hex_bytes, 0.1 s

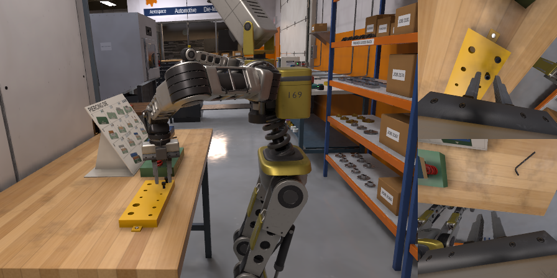R -94 200 1542, 0 100 0, -28 0 96, 18. L -160 370 940, 0 100 0, 98 0 19, 29. Base. Camera 1283, -1 25 97, 100 4 0

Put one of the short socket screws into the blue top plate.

800800800800800800D50800801809800800800BCA800800800
